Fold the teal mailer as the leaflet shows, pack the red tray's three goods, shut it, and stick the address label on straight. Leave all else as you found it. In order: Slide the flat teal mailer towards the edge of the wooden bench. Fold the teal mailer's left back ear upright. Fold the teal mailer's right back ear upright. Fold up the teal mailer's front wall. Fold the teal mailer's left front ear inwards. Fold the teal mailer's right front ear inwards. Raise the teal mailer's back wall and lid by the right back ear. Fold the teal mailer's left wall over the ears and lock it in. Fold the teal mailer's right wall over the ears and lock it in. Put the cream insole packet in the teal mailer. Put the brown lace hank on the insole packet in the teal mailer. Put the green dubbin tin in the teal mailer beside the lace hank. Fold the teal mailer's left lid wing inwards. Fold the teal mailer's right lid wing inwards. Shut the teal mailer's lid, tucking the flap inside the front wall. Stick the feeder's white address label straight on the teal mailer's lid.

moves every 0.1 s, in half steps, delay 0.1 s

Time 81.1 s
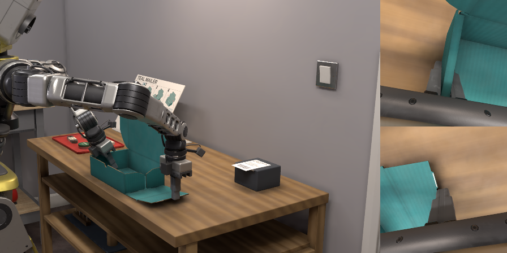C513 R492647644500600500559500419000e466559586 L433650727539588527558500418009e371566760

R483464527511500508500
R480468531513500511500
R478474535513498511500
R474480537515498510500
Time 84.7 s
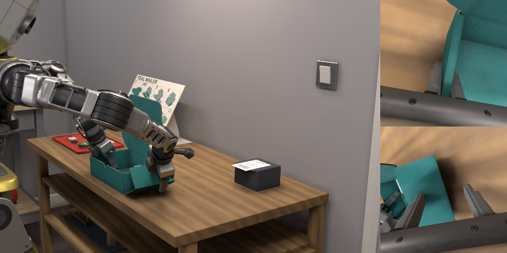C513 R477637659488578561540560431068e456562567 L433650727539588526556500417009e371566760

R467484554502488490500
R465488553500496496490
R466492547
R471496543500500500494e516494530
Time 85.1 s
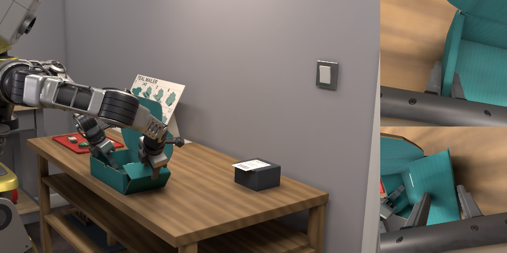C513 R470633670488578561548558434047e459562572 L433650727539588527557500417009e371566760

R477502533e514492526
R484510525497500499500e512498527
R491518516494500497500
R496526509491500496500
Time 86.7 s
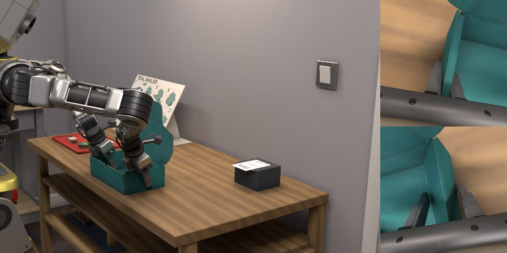C513 R466646678523589539558520421051e467565593 L433650727539588527557500418009e371566760

R505520509485502472500
R506518503488502477487
R507516496492502486500
R506516494497500495484
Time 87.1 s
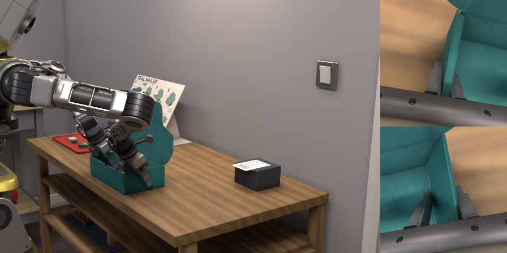C513 R467648679540587529559500419039e468569602 L433650727539588527557500418009e371566760

R509514491
R509512491504498498490
R511512487504498498490
R511512487504496498490e499498480
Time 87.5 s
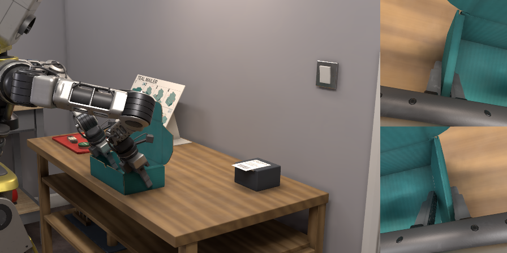C513 R468648678540587528558499418025e468568602 L433650727539588527557500418009e371566760

R511512487504496498490e498498488
R509512491503498496491
R506512494501498497492
R504512495502498499493
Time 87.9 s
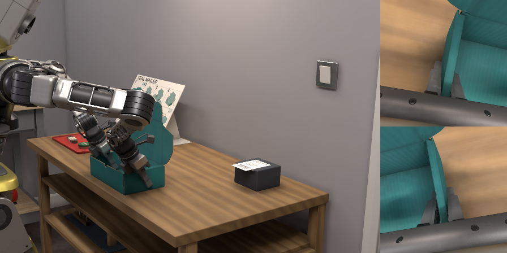C513 R469648676541587528558499418011e468567601 L433650727539588527557500418009e371566760

R504512498502498499495
R504512498500498500495
hold
hold
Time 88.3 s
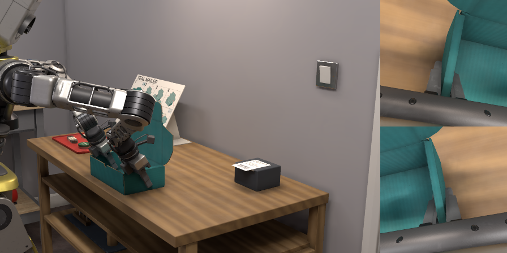C513 R469648676541587529558500418009e468567600 L433650727539588527557500418009e371566760

hold
hold
R502518499500498500508 L498524508504500495508
R502524499
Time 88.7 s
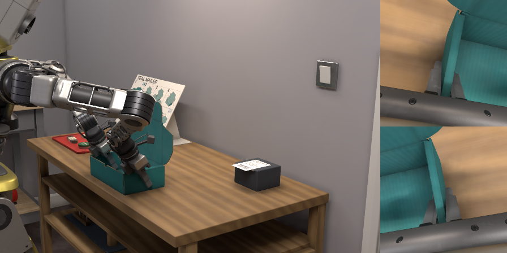C513 R469648676541587529558499418008e468567600 L433650727539588527557500418009e371566760

R502530499
R504534498
R502540499
R502542499500496500500
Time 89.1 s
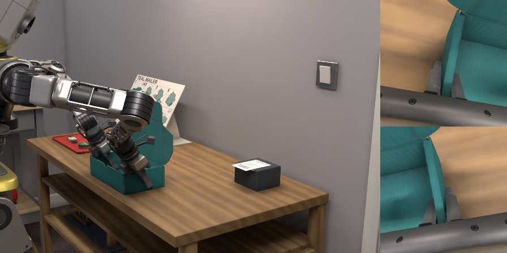C513 R469649676541587528557500418010e468568601 L433650727539588527557500418009e371566760

R504540498502496499508
R504538498 L498524508506500494510
L498524508506500494504
R504538498501496497510
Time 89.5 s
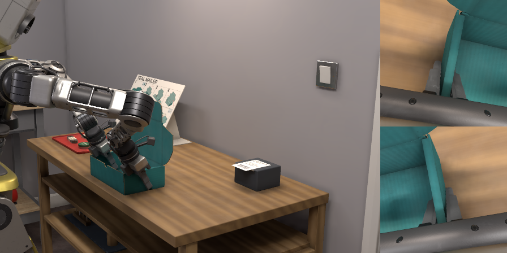C513 R469650676540587528558500418010e468568601 L433650727539588527557500418011e371566760

R504540498503496496504 L498530508
R507540496 L498536508
R507542496 L497536506503500496500
hold
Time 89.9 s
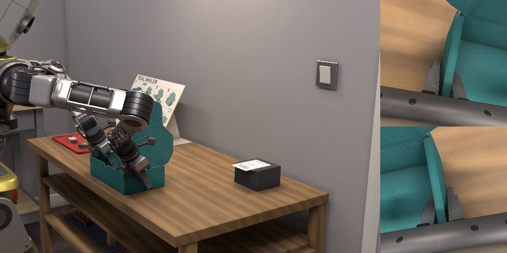C513 R468650676539588529559500419014e468568601 L433650727540588528557500418013e371566760

L498536508
hold
hold
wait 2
R505522497501500497500 L500518504504500498500
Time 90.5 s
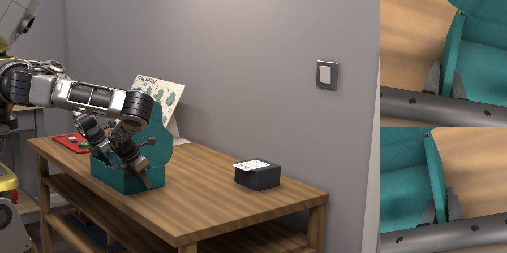C513 R468650676538588528559500419014e468568601 L433650727539588527557500418013e371566760

R503506501499500498511 L501504502500500500511
R504502503 L504500503
hold
L504502503
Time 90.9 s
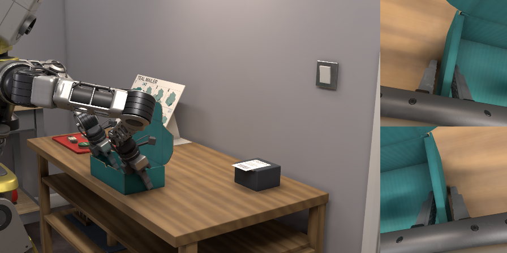C513 R468650676538589527559499419025e468567601 L433650727538589526557500418024e371566760

R502498499502500499500 L500498500
R491462491494500510500 L492474493497500506500
R477420483486500521500 L482446487490498515500
R468398479482500526500 L476432481487498518500
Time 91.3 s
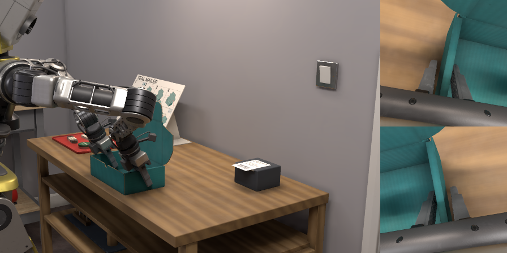C513 R468647675536590525559499419025e468565600 L432648727537589526557500418024e371564761

R466404479480500527500 L475432479487498518500
R477438487487500518500 L476432481487498518500
L477436483489500517500
L485460490492500511500
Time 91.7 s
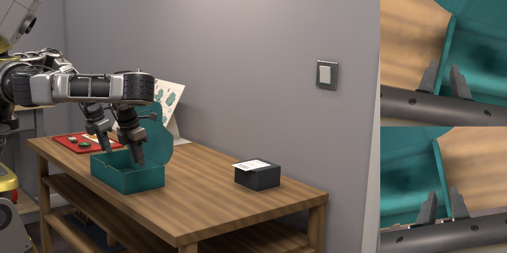C513 R462628671520597514559499419025e468554597 L427631722523596516559500419024e369554763

hold
hold
L500502500
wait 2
R499500498
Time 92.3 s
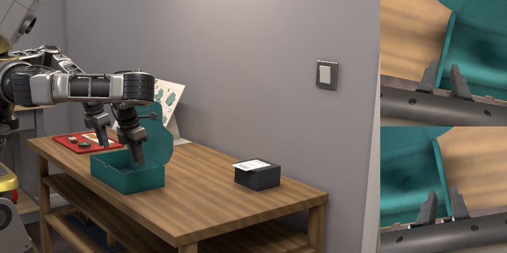C513 R462628671520597514559500419025e468553597 L425627721520597514558500419024e367551763

L498502501
R501500497
hold
hold
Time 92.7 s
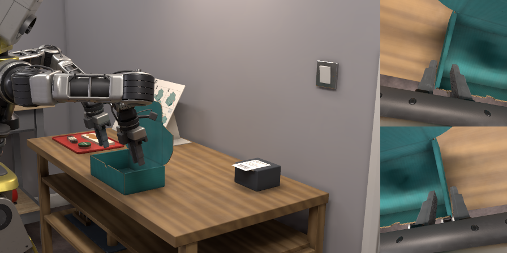C513 R462628671520597514559500419025e468553596 L425627722520597514559500419024e367551763

hold
B501500495
B502500481
B504500463
R501502497 L503500496 B506500452
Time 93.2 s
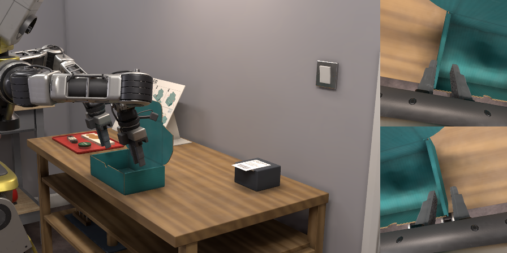C513 R463627667521597513556500417025e467553594 L428627719520597514556500417024e370551763

B506500452
B504500465
B502500484
R499500503 L497500504
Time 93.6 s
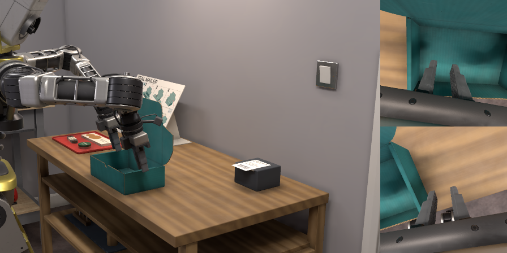C513 R467628654522597511545500411025e461553580 L438627710522597511545500411024e387551761

R499500503
hold
hold
hold
hold
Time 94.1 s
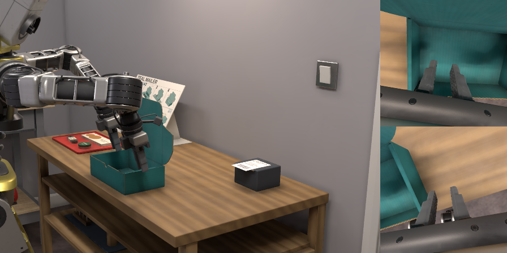C513 R466628655522597511545500411025e461553580 L438627711522597511545500411024e388551761

R505500497501514506540 L485500524498484501540
R512498493502528512540 L472500545498468501540
R514498492504534516540 L466500555496462500539
R513498491504534516537 L467500554496462500500
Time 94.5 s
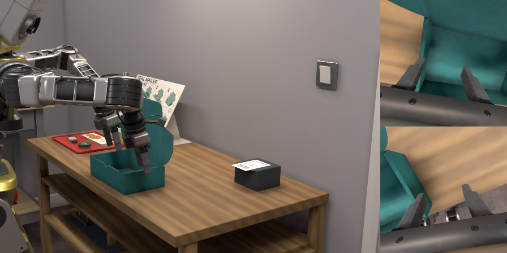C513 R468627654518598509533503406067e461554580 L434627717520597513558499418064e384551764

R513498491504534516500 L465502553496462502500
R514498492503532514500 L465502553496462502500
R512498493503532514500 L465502553496462502500
R512498493504534516500 L465500553498462501500
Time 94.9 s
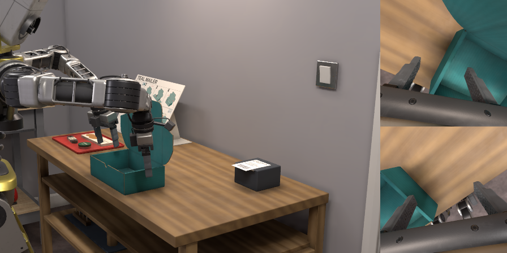C513 R471627652508599509509508401100e461554578 L427627728515598515578497438078e373552770

R514498492504534516500 L467500552498462501500
R515498494503532514500 L467500552496462502500
R512498493503532514500 L465500553496462502500
R512498493506534515500 L465502553496462502500e448494514
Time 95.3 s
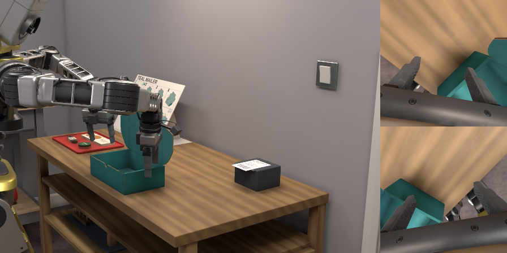C513 R474626651499599511483510402100e460555576 L420627740510598516593497463078e363553774

R514498492506534515500 L467500552497462499500e450496509
R515498494503534514500e499500494 L467500554497460499500
R513498495501532515500 L468502555496462502500
R514494497503532514500 L472500563496462502500
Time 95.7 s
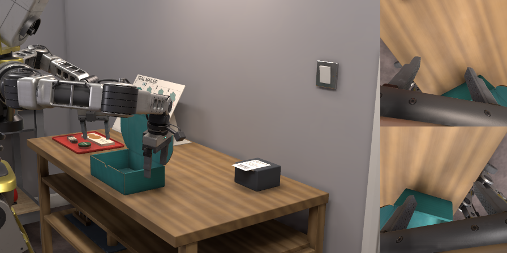C513 R477626649492599515457510410100e459557575 L412627751505599516600496491078e351552777

R512500493504534516500 L478506573496462502500
R515498494504534516500 L486504584496462502500
R515498494504532516500 L496506595498466501500
R513496495503532514500 L506508604498468501500
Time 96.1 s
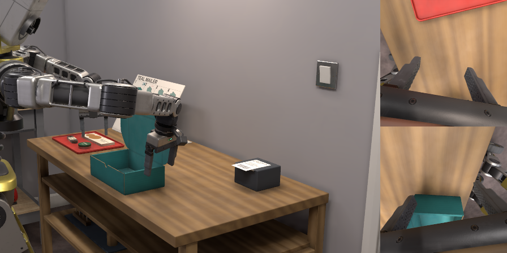C513 R480625648484597521436506424100e459557573 L408628768499599513598498519078e342553777

R513496495503534514500 L513510609498470501500
R513498495505532513500 L514510611498470501500
R510500497503520510500 L513510609498470501500
L513508609498470501500
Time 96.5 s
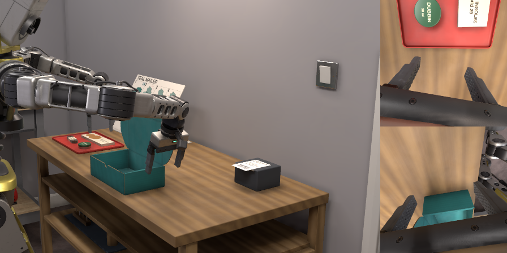C513 R482625647480594528419500441100e458558572 L411630791496599511591499541078e344554777

L515508608498470501500
L513508600499472498500
L508504562
L503502523502496499500
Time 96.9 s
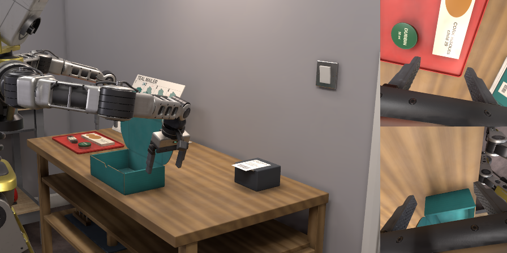C513 R483625647480594528419500442100e458558572 L413632812494600508580500559078e354557776

hold
hold
hold
hold
R500498500
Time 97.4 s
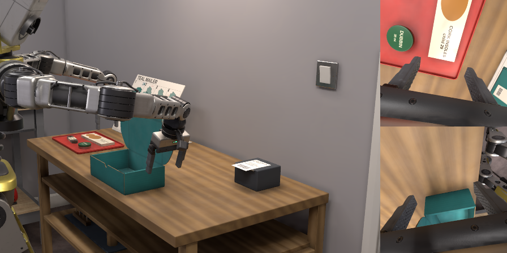C513 R483625647480594528419500441100e458558572 L414632814494599508580500560078e356558776

hold
hold
hold
L490522515
L478544527
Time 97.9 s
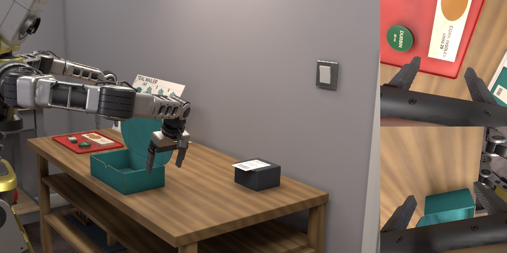C513 R483624647480594528419500441100e458558572 L414632814494599509580500559078e356558776

L475556534
L478554530
L485552519
L495548507
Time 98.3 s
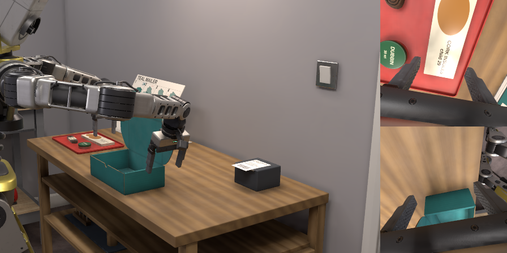C513 R483624647480594528419500441100e458558572 L409643820494599508580500559078e357563775

L500538500500500500500
L500524500
L500510500
L500504500
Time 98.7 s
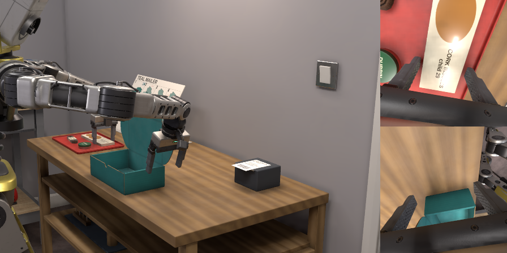C513 R483624647480594528419500441100e458558572 L408651821494599508580500560078e360568774

hold
L500500500500500500478
hold
hold
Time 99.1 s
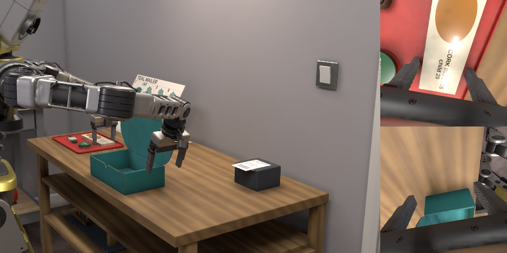C513 R483624647480594528419500441100e458558572 L408651821494599508580500560076e360568774

hold
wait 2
L500500500500500500490
L499492498e499490503
L499458489e481466510
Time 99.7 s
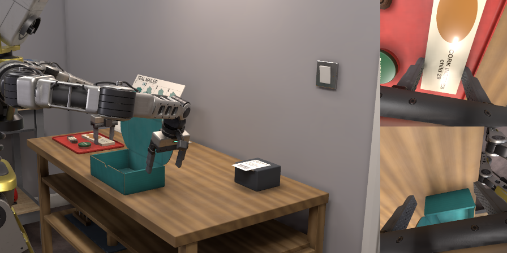C513 R483624647480594528419500441100e458558572 L408651821494599508580500560063e360568774

L499426473
L496432441
L494456412
L494474396
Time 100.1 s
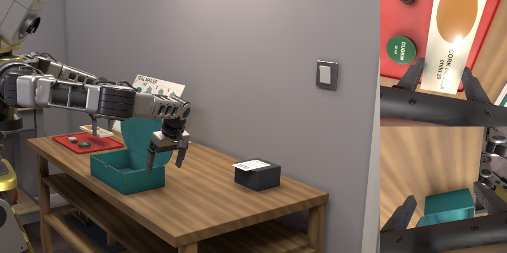C513 R483624647480594528419500441100e458558572 L408639812494599509580499559063e352559777

L494478392498502501500
L496480391
L497480393
L495480394
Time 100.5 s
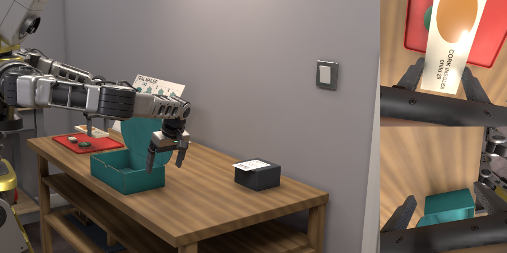C513 R483624647480594528419500441100e458558572 L407634789494599508581500559063e342556778

Re502500499 L494480392e498488501
L497480393500502500500
L503482392
L519486395
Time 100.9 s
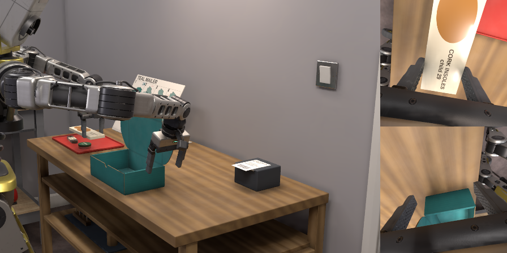C513 R483624647480594528419500441100e458558572 L406630766495599509581499558063e341554777

L537492399
L551494405
L557496408
L563498410e604496469
